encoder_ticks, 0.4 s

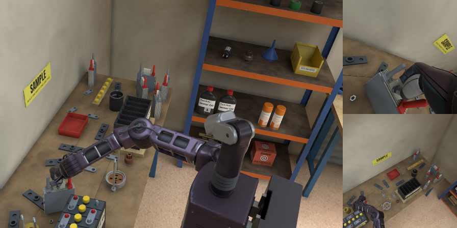R joints 86 13 -116 62 57 -58 91, 652 -73 926, 0 -1 -100, 93 -37 0, 4, tips 17 33 104, 15 51 106, 4 48 105, -10 45 101, -23 45 92. Torso joints 742. Base. Camera 7 662 2011, 25 -76 -59, -91 -40 13
3021,2194,727,2757,2695,1390,3085,4,17,33,104,15,51,106,4,48,105,-10,45,101,-23,45,92,742,0,0,2048

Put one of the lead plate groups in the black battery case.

3118,2272,742,2882,2749,1437,2919,0,16,67,82,17,27,93,4,38,100,-10,44,101,-23,45,92,744,0,0,2048
